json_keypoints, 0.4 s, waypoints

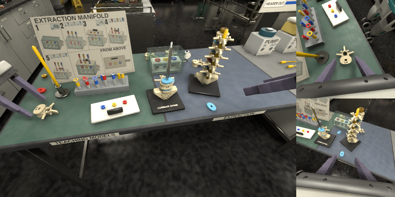R 472 -292 183, 55 29 -78, 48 -88 1, 75. L 451 476 46, 2 -41 -91, -100 -4 0, 76. Base. Head 5 46. Camera 150 7 442, 69 6 -72, 9 -100 0
{"right": {"points": [406.8, -326.9, 277.3, 449.6, -249.9, 183.0, 495.2, -333.4, 183.5]}, "left": {"points": [448.7, 525.0, 156.0, 403.2, 474.1, 46.3, 498.7, 478.1, 46.5]}, "base": [0.0, 0.0, 0.000], "head": [0.088, 0.807]}

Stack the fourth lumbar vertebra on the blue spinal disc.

{"left": {"points": [449.2, 518.6, 130.1, 403.8, 467.7, 20.4, 499.3, 471.7, 20.7]}}
